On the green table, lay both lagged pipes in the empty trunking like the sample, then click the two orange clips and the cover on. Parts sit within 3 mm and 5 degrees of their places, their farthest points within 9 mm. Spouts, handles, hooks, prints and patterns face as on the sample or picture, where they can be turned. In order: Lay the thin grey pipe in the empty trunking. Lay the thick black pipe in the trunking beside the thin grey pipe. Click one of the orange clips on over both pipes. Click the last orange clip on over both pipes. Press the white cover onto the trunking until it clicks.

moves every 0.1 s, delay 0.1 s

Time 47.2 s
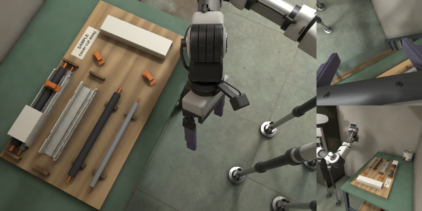C573 R529675285510587451442465426110e544673387

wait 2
R498501498499500501500
R495502494498499503500
R491503490496499506500e500503500
R488503486494498509500e500504500
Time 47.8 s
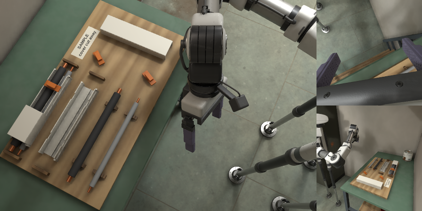C573 R528675284508586450443463427110e544674386

R484504483492497511500e501504501
R481504480491496514500e500506499
R477502478490496517500e501507501
R474500476489496521500e500508498
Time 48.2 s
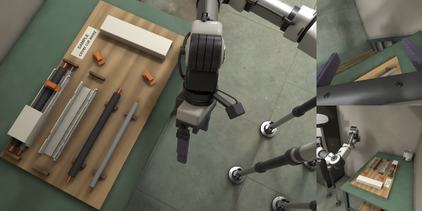C573 R521677276497580440454445430110e544676386

R471497476489495525500e501508500
R468492476489494529500e501507500
R466487478489494533500e502508501
R465480482490494538500e504507504
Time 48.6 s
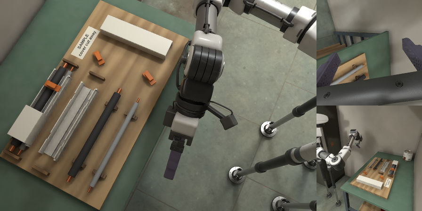C573 R510676267478567429478426436110e544679386

R465472488492495542500e505505506
R466465495494496545500e506503506
R469459501497496548500e507502508
R474454506500497551500e509497511
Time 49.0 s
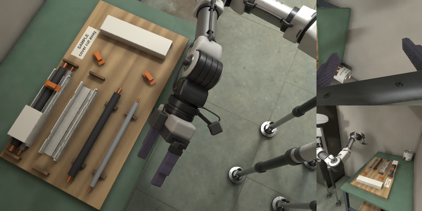C573 R496665262453538420528421446110e546681388

R481452510503498553500e510497513
R490451512506499554500e510495512
R498454513509499555500e511497513
R508459512512499557500e512496513
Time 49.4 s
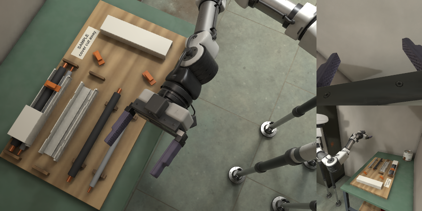C573 R488643266442496418579472446110e549679392

R517469509515499557500e512496512
R524479506518498557500e512494511
R529490503520497556500
R531504502522497555500
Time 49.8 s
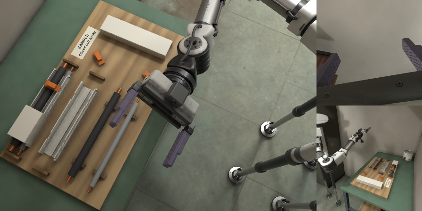C573 R495631269458473413571549450110e554676398

R531517501524496554500
R529529502527495552500
R525539505529494549500
R520548508530493546500e512495510
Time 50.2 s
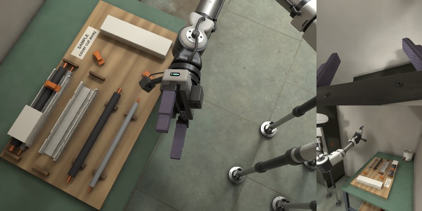C573 R507640270482483403514597480110e560672403

R513554513530493543500e510506508
R506559519530493539500e511504508
R501559524531492536500
R497557529532491533500e511493508
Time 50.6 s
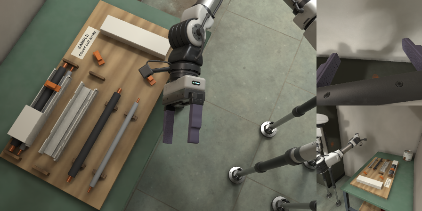C573 R512662276492517402455588519110e565671407

R493555534531491529500e510494506
R490551538529492525500e510497506
R489546540528493521500e510495506
R489538540527493518500e509494506
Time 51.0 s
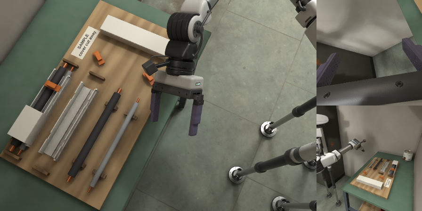C573 R510682288489549413426554540110e570669410

R489534539525494515500e508494505
R489528537522495513500e508492504
R490522534519496510500e506495503
R492517529516496508500e504498502
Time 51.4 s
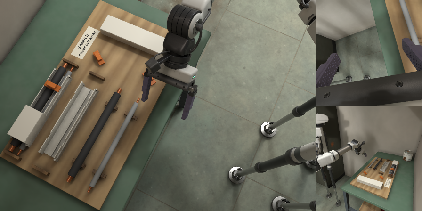C573 R504697305480574436412516546110e573667412

R493512524513497506500e504495502
R496510518510498504500e503496501
R497505512506499502500e502498501
Re500499500
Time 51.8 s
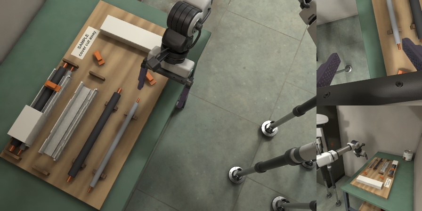C573 R502702314476582448410501544110e575666412

hold
hold
R500501500
hold
R500500500 B505501500
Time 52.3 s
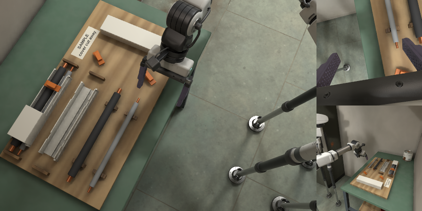C573 R501702315476582449410501543110e575666413

B518504500
B533507500
R497502501500500500500 B543509500
R498502501 B543509500
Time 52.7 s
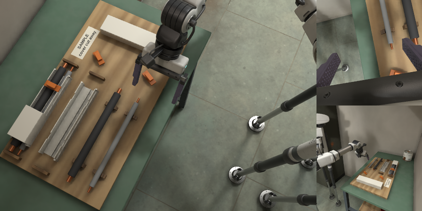C573 R496702318475582449410500544110e569666415

B533506500
hold
hold
hold
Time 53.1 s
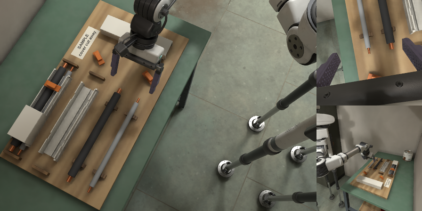C573 R482703324476582449410501543110e557666422

hold
hold
hold
hold
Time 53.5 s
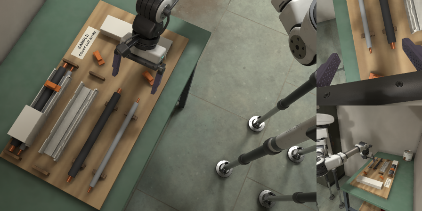C573 R484702324475582449410500544110e557666421

R500512500500500500460
R500525500500500500460
R500529500500500500460
R500524500
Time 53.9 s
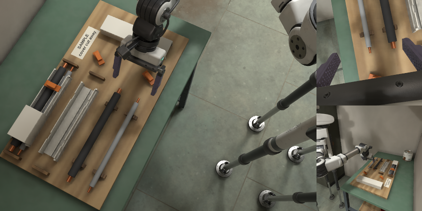C573 R484707324475582449410500544110e557668421

R500515501500500500460
R500506500500500500460
R500501500500500500460
R500500500500500500468
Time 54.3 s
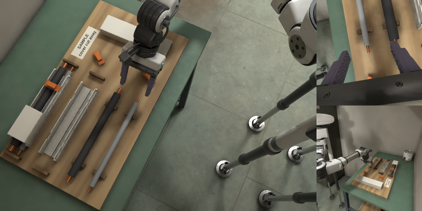C573 R483714324475582449410500544064e558671422

hold
R500500500
hold
hold
R500509496
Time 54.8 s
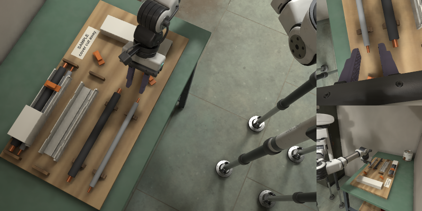C573 R484714324475582449410500544032e558671422

R501519492
R501526489500501500500
R501527489501501501500
R500524491
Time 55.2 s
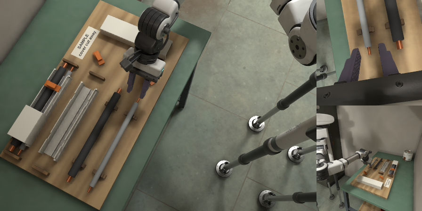C573 R484720321475582449410500544032e556674421

R500520493
R499517496
R499515498
R499509499
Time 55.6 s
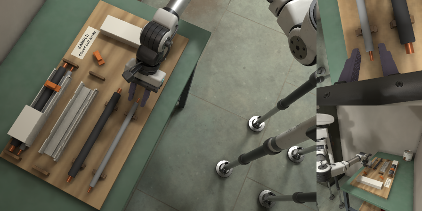C573 R484729318474583450410499544032e554677419

hold
hold
R500500500500500500468
hold
hold
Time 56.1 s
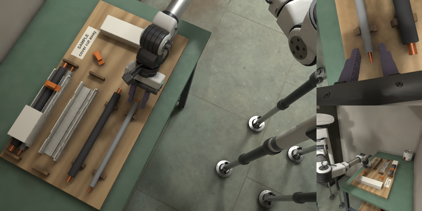C573 R483732318474583450410499544032e554679419

hold
hold
hold
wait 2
R494490503
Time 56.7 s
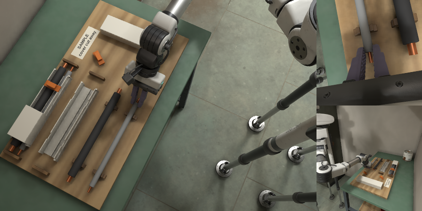C573 R483732318474583450410499544014e554679419

R486481507
R474476513
R465477518
R459480521
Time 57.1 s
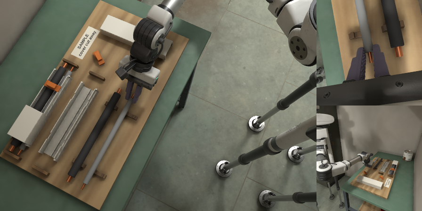C573 R478726321474583450410499544014e552676418

R457485522
R456493522
R457500522
R468509516
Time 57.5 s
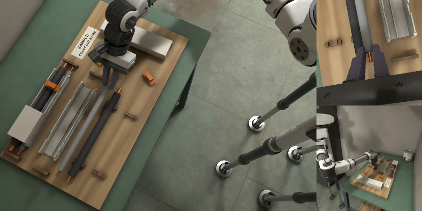C573 R461719329475583450410499544014e547675415

R480514510
R491511505
hold
hold
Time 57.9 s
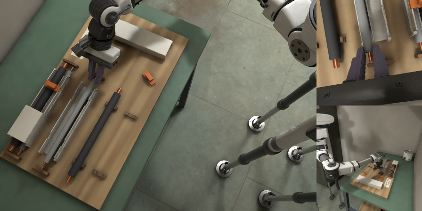C573 R451723334475583450410499544014e543678412

hold
hold
R500508499500500499500
R500516498
R500519498
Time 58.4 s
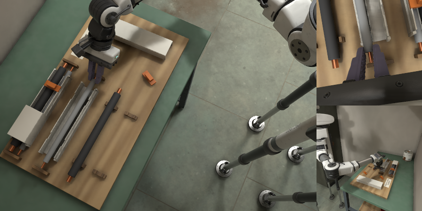C573 R451724334474583450410499545014e542678412

R500515499
R501513499
R500511500500500500510
R500507500500500500508
